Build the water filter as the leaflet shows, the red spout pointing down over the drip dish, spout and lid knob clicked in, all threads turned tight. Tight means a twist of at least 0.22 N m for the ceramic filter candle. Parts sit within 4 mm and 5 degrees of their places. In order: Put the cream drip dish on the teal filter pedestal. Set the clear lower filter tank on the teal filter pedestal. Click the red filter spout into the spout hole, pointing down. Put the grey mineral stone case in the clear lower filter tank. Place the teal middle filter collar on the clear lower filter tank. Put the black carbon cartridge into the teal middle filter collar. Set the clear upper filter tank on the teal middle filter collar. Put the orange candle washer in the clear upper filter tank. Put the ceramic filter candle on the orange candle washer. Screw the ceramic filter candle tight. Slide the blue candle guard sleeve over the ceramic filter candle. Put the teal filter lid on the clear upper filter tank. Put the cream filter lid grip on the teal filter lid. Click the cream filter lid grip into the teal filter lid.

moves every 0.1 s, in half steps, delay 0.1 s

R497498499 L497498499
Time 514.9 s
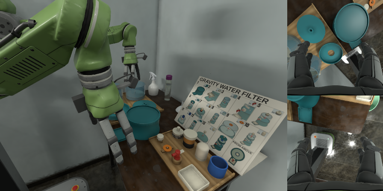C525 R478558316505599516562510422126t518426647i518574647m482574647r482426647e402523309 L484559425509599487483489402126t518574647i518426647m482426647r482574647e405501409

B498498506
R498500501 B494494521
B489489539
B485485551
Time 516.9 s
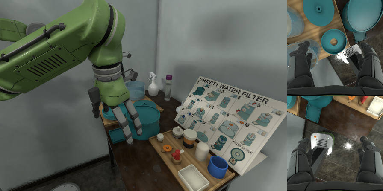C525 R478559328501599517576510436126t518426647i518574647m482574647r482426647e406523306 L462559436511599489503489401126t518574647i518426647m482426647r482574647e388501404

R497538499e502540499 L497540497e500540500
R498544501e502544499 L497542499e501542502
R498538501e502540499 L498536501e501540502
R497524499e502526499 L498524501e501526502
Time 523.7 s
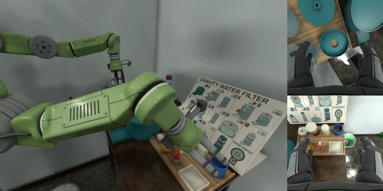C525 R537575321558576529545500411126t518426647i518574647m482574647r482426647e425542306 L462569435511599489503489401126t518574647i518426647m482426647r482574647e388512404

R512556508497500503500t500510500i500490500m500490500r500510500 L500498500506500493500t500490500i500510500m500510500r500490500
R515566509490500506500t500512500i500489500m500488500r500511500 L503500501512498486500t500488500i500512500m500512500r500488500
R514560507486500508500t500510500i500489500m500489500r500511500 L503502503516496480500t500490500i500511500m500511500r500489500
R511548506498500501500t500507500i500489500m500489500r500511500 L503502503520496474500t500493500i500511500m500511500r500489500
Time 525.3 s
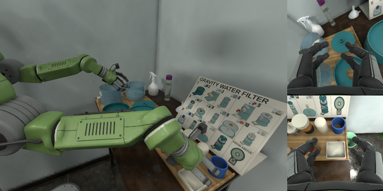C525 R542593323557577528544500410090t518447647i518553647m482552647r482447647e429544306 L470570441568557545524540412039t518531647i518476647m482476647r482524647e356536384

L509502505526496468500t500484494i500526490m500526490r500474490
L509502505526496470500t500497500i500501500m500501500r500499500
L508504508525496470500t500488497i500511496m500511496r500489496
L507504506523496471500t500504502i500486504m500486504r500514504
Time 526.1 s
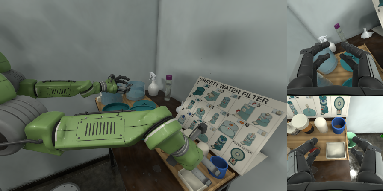C525 R542593323557577528544500410090t518447647i518553647m482553647r482447647e429544306 L474570444580509559547552429028t518523646i518478646m482478646r482522647e352547382

L458500524488512488500
L445500529479516496500
L439500532473520503500
L442494526472518505500
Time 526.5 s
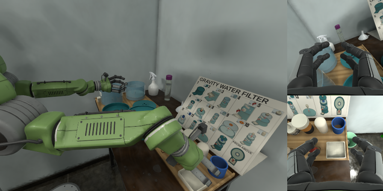C525 R542593323557577528544500410090t518447647i518553647m482553647r482447647e429544306 L465571449586510550542541419029t518523646i518477646m482477646r482523647e346549381

L448496520474516511500
L453500513475512519500
L456500509476508525500
L458500509477506529500
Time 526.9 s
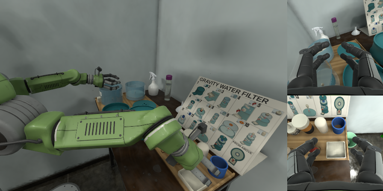C525 R542593323557577528544500410090t518447647i518553647m482553647r482447647e429544306 L454571453589527537529527408029t518523646i518477646m482477646r482523647e342548377

L459500506478506531500
L461500505476506532500
L463502505476506532500
L464500506479506533500
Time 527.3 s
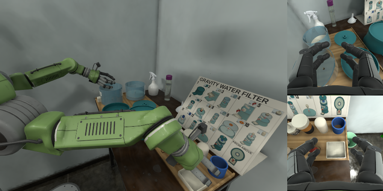C525 R542593323557577528544500410090t518447647i518553647m482553647r482447647e429544306 L445572454581552526520517404029t518523646i518477646m482477646r482523647e344546378

L466500506479506533500
L468500502480506530500
L470500501481504527500
L477500503484504520500
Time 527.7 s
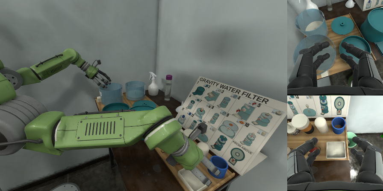C525 R542593323557577528544500410090t518447647i518553647m482553647r482447647e429544306 L437573455568572514514506401029t518523646i518477646m482477646r482523647e349544385

L484500502489504515500
L489498500
L495498498497502503500
hold
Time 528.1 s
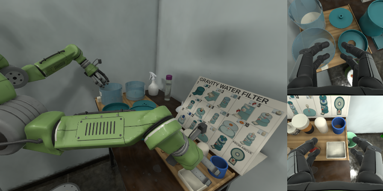C525 R542593323557577528544500410090t518447647i518553647m482553647r482447647e429544306 L434573455562578508512500401029t518523646i518477646m482477646r482523647e352543389

hold
hold
hold
hold
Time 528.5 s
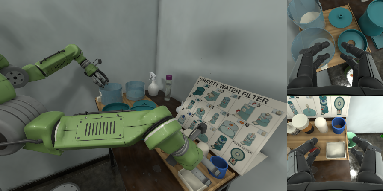C525 R542593323557577528544500410090t518447647i518553647m482553647r482447647e429544306 L434573455561579507512500401029t518523646i518477646m482477646r482523647e352542390

hold
L496498500
hold
hold
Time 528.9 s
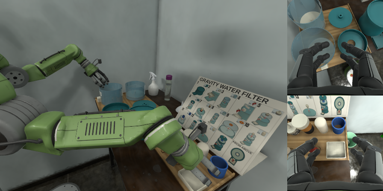C525 R542593323557577528544500410090t518447647i518553647m482553647r482447647e429544306 L434573455561579507512500401029t518523646i518477646m482477646r482523647e352542390

hold
R497518499 L503520501
R498538496 L505542502
R504552500501498497500 L510556502
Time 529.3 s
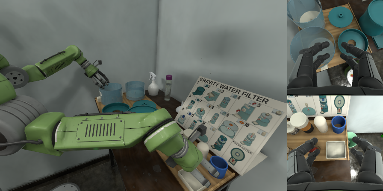C525 R542596323557577528544500410090t518447647i518553647m482553647r482447647e429544306 L434576455561579507512500401029t518523646i518477646m482477646r482523647e352543390

R510556504 L513560501
R510544504500500500500 L515560500
R506528504 L513556501
R501514502 L509540501
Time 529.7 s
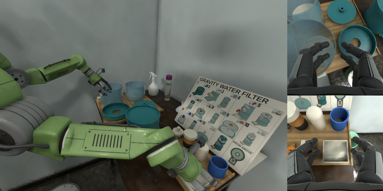C525 R544607324557577529545500411090t518447647i518553647m482553647r482447647e432544306 L438589456561579507512499401029t518523646i518477646m482477646r482523647e353544390

R498504501 L502524499
hold
hold
L498498501
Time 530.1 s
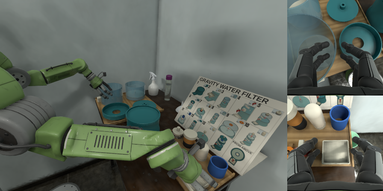C525 R544608324557577529545500411090t518447647i518553647m482553647r482447647e433544306 L439594456561579507512500401029t518523646i518477646m482477646r482523647e353544390

Rt500507500i500496500m500496500r500504500 L500500500
R500500500
Ri500496500m500496500r500504500
R497500499t500501500i500496500m500496500r500504500
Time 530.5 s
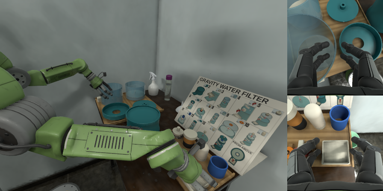C525 R545608324557577529545500411081t518453647i518550647m482550647r482450647e433544306 L439594456561579507512500401029t518523646i518477646m482477646r482523647e353544390

Ri500496500m500496500r500504500
Rt500501500i500496500m500495500r500504500
Rt500502500 L498500501
Rt500508500i500485499m500484499r500515499
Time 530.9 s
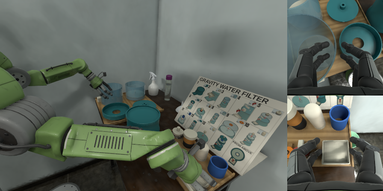C525 R545608324557577529545500411076t518454647i518546647m482548647r482454647e433544306 L439594456561579507512500401029t518523646i518477646m482477646r482523647e353544390

Rt500523496i500464492m500463493r500537492
Rt500534491i500451482m500447483r500552482
Rt500492501i500514501m500498500r500499500 Lt500496500i500504500m500504500r500495500
Rr500499500 L497500499
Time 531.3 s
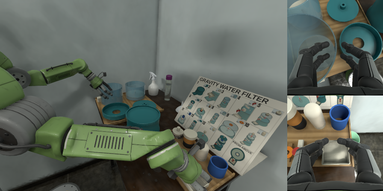C525 R544608324557577529545500411010t518481642i518507637m482546646r482456646e433544306 L439594456561579507512500401029t518523646i518477646m482477646r482523647e353544390

Rt500477504 Lt500495500i500504500m500504500r500495500
Rm500497500 Lt500496500i500504500m500504500r500495500
Lt500496500i500504500m500504500r500495500
Rm500496500r500503500 Lt500496500i500504500m500504500r500495500
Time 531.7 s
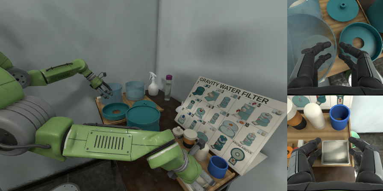C525 R544608324557577529545500411071t518456647i518543646m482547646r482453646e433544306 L439594456561579507512500401018t518517646i518482646m482482646r482516647e353545390

Rr500504500 Lt500496500i500504500m500504500r500495500
Rm500495501 Lt500496500i500504500m500504500r500495500
Rr500505500 Lt500496500i500504500m500504500r500494499
Lt500496500i500504500m500504500r500494499
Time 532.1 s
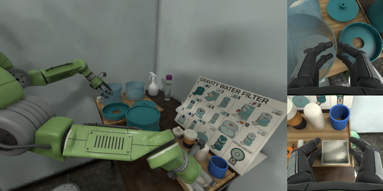C525 R544608324557577529545500411072t518456647i518544646m482546647r482453646e433544306 L439594456561579507512500401008t518512646i518487646m482487646r482511647e353545390

Rm500494500 Lt500496500i500504500m500504500r500495500
Rr500506500 Lt500496500i500504500m500504500r500501500
Lt500496500i500504500m500504500r500501500
Rr500507500 Lt500493497i500510496m500510496r500488495
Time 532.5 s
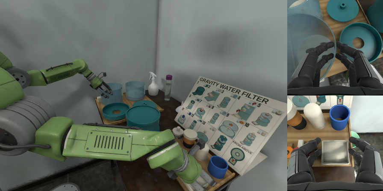C525 R544608324557577529545500411072t518456647i518544646m482546647r482453646e433544306 L439594456561579507512500401001t518508647i518491647m482490647r482508647e353545390

Rm500494500 Lt500478486i500531480m500531480r500466479
Rr500508500 Lt500466474i500545461m500545461r500453460
Rm500493499 Lt500464471i500548455m500548455r500452454
Lt500466472i500547456r500453455
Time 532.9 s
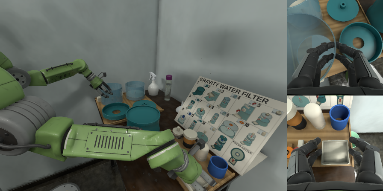C525 R544608324557577529545500411072t518456647i518544646m482546647r482454646e433544306 L439594456561579507512500401000t519505645i518493645m482492645r482505645e353545390

Rr500508500 Li500547457r500453456
Rr500509500
Rm500492500 Lt500466473
hold
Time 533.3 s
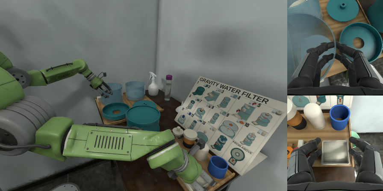C525 R544608324557577529545500411072t518456647i518544646m482546646r482454647e433544306 L439594456561579507512500401000t519504645i518493645m482492645r482504645e353545390

R498490501r500510500
R497476499
R484458498m500491500
R462440498r500510500
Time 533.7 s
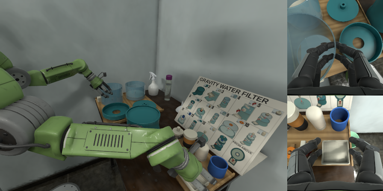C525 R544605324557577529545500411072t518456647i518544646m482546646r482454647e432544306 L439594456561579507512500401000t519504645i518493645m482492645r482504645e353545390

R443430498m500490500
R428428498
R421440509m500489500r500510500
R421460524
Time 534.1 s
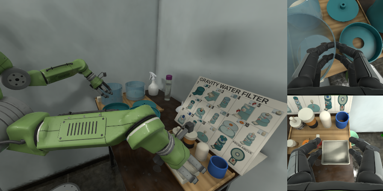C525 R531591323558577529545500411072t518456647i518544646m482546647r482455647e420544306 L439594456561579507512500401000t519504645i518493645m482492645r482504645e353545390

R427484543r500511500 L500494500
R430508561m500489499 L500488500
R428524573 L499478498
R426530576m500488499r500512499 L498464496
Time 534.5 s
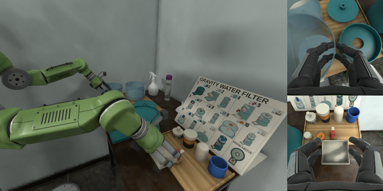C525 R515589334557577528545500410072t518456647i518544646m482546647r482454647e405544306 L439593456561579507512500401000t519504645i518493645m482493645r482504645e353544391

R422530573 L507454491
R419528570 L518446480
R417524567 L531446459503500501500
R415522566m500488500 L548446443
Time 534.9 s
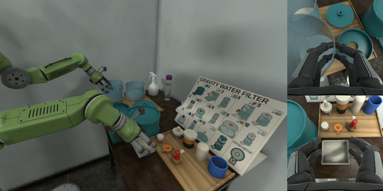C525 R498596350558577528544500410072t518456647i518544646m482546646r482454647e394542299 L442583453561579507512499401000t519504645i518493645m482493645r482505645e354543390

R421518559502500499500m500487500r500513499 L560448432
R432516550 L566450425
R445514540 L570452423
R458510528m500486499r500513498 L573458424
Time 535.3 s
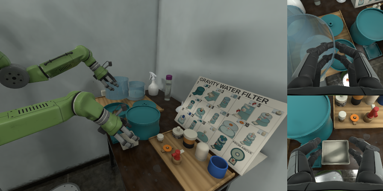C525 R482600362558576528544499410072t518456647i518544646m482546647r482455647e394541289 L455573438561579508512500401000t519504645i518493645m482493645r482505645e356542389

R473506518 L574464424500502500500t499467474m500548455r500453457
R486502508 L573466424
R494500502 L567466431
Rm500485499 L557472439
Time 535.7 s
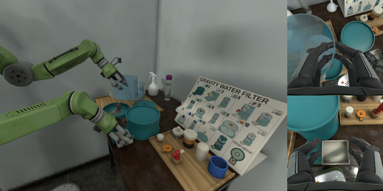C525 R478601366558576529544500410072t518456647i518544646m482546647r482455646e396541286 L472565422561579507512500401000t518504645i518493645m482493645r482505645e365539389

Rr500514499 L544478454
L526484470
L513490484
Rm500485498 L504492494
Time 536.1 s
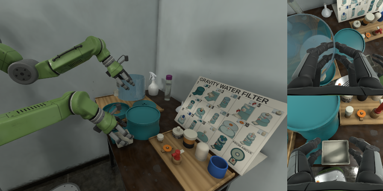C525 R478601366558576529544500410072t518456647i518544646m482546647r482455646e396541286 L481562414560579507512500401000t518504645i518493645m482493645r482505645e372537388

Rm500484498r500514500
Rr500515500
hold
L497498499502500499500
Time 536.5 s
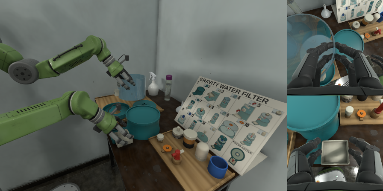C525 R478601366558576529545500410072t518456647i518544646m482545646r482454647e396541286 L481561413561579507511500401000t518504645i518493645m482493645r482505645e373536388

R492498512496500502500r500516499
R484500530491500504500
R477500553486500504500r500517499
R470500569483500505500
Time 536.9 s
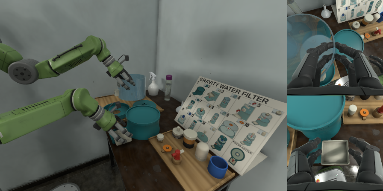C525 R476601370557579525544497410072t518456647i518544646m482545646r482454647e399542288 L481561413561579507511500401000t518504645i518493645m482493645r482505645e373536388

R470500564485500506500
R477502544491500504500r500518499e526514541 Le500498500
R486508523
R492512512m500484499
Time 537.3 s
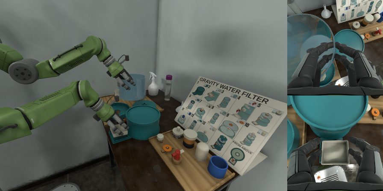C525 R470603381555582518544489411072t518456647i518544646m482545646r482454647e408544298 L481562414561579507512500401000t518504645i518493645m482493645r482505645e373536388

R495516504r500518498
R497518503
R500514504
R500508506r500518498
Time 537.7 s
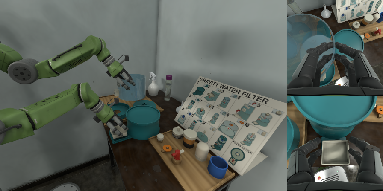C525 R470606383555582518544490411072t518456647i518544646m482546646r482455647e409545300 L481561413561579507511500401000t518504645i518493645m482493645r482505645e373536388

R500504504503500501500m500483499
R499502503506500500500r500518498
R498504496511500495500m500482499
R497504493515500494500r500518498
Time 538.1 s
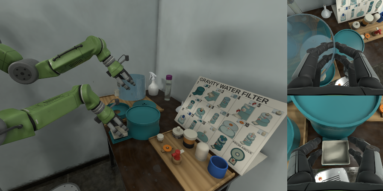C525 R470607384555581520544492411072t518456647i518544646m482546647r482455646e409545300 L481561414561579507511500401000t518504645i518493645m482493645r482505645e373536388

R495504493513500495500
R495506493511500495500
R498506496509500496500m500481499
R498506496
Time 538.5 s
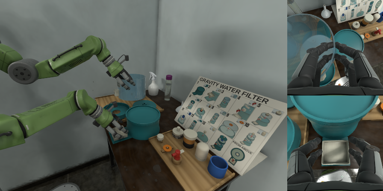C525 R470609383557577527544499410072t518456647i518544646m482546647r482455646e407545295 L481561413561579507511500401000t518504645i518493645m482493645r482505645e373536388

hold
Rm500480498
R497502499r500519498
hold
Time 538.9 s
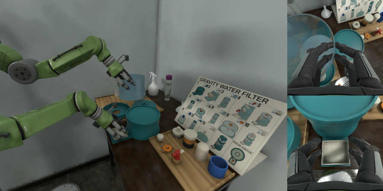C525 R470609383558576528544500410072t518456647i518544646m482546647r482455646e407545294 L481561413561579507511500401000t518504645i518493645m482493645r482505645e373536388

Lt500468475m500548454
Rm500479498
Ri500499500m500483499r500516499
Rt500505500i500495500m500495500r500505500
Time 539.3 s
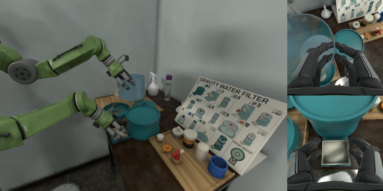C525 R470609383558576528544500410072t518456647i518544646m482546647r482455646e407545294 L481561413561579507511500401000t519504645i518493645m482493645r482505645e373536388

R497500499t500500499i500500501m500498500r500501500
Rt500492500i500508500m500503500r500495500
Rt500487500i500513500m500508500r500490500
R499498498m500509500r500489500
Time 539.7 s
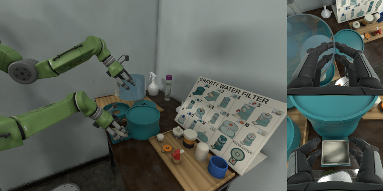C525 R470609383558577528544500410078t518452647i518547647m482548647r482452646e407545294 L481561413561579507511500401000t519504645i518493645m482493645r482505645e373536388

Rm500506500r500494500
Rm500502500
Rr500501500
Ri500501500
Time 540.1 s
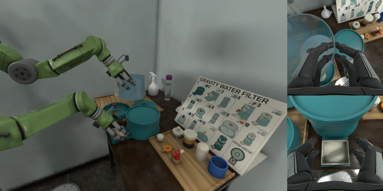C525 R470609383558577528544500410093t518445647i518554647m482555647r482444647e407545294 L481561413561579507511500401000t519504645i518493645m482493645r482505645e373536388

hold
hold
hold
hold
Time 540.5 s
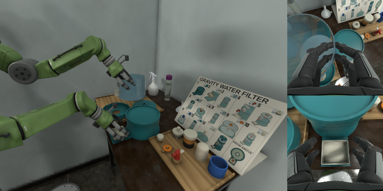C525 R470609383558577528544500410093t518445647i518555647m482555647r482445647e407545294 L481561413561579507511500401000t519504645i518493645m482493645r482505645e373536388

hold
R497498499
R497496497 L498498496
R495478487e499498498 L505498485e506506498
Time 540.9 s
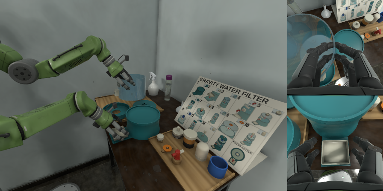C525 R470609383558577528544500410094t518445647i518555647m482555647r482445647e407545294 L481561413561579507511500401000t519504645i518493645m482493645r482505645e373536388

R496456469499500503500 L511496469
R509446444498500505500 L523492445502498499500i500548456m500548453
R528450421497500508500 L532494422502496499500
R543458411496500510500 L540494408502496499500
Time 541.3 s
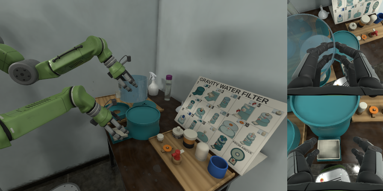C525 R471600374555579527544500410094t518445647i518555647m482555647r482445647e403543289 L485561405561579508513500401000t519504645i518493645m482493645r482505645e375537387

R549462410496500510500 L542496403502496499500
R558468420495500509500t500506500i500494500m500495500r500506500 L540502410
R568476429494502507500t500512500i500489500m500489500r500512500 L534512421502498499500
R579484439493502509500i500488500m500489500r500512500 L527520439
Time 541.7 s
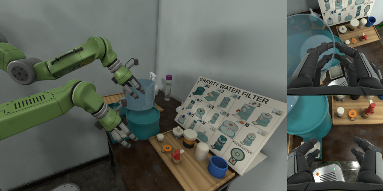C525 R483593356549583525545501411087t518449647i518552647m482553647r482448647e393540290 L495562385561579510515500401000t519504645i518493645m482493645r482505645e382534380

R587492449493500509500t500507500i500488500m500489500r500512500 L519524453
R593498459493500509500t500503500i500488500m500488500r500512500 L512524471
R599504468493502509500t500503500i500488500m500488500r500512500 L503522486
R598504475492502512500t500505500i500488500m500488500r500512500 L497518497
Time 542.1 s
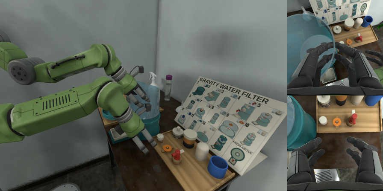C525 R503593345542588521544500410063t518458647i518537647m482538647r482463647e402543302 L500568376561579510516501401000t519504645i518493645m482493645r482505645e386533377

R589502480492500516500t500510500i500495500m500490500r500505500 L494514502
R578500489489500520500t500512500i500495500m500495500r500505500 L496506506
R572498496488500524500t500505500i500498500r500502500 L494502507503500501500
R564496504485502528500t500511497i500479494m500481494r500521494 L495502504504500500500
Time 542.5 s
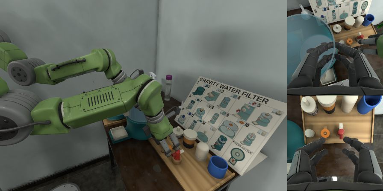C525 R522594342530594515545500410043t518469647i518529647m482528647r482472647e425541311 L499571377561579510516501401000t519504645i518493645m482493645r482505645e385534377

R555494507484502530500t500503500i500498500m500498500r500502500 L497504499507500501500
R545494509484500530500t500509498i500490497m500489497r500510497 L498508494509500501500
R539494510487500527500t500499501i500508502m500508502r500492502 L497508493509500501500
R527492508491500519500 L497506493
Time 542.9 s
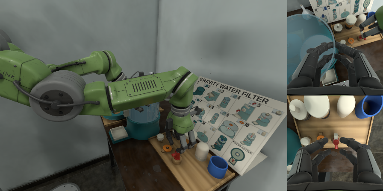C525 R533594343508600504544500410026t518477645i518518645m482518645r482482644e451532318 L499573376560579513516505401000t519504645i518493645m482493645r482505645e385534376

R513492505494500511500 L498504494
R503494503
R498496501498500501500 L496498500
L496500500
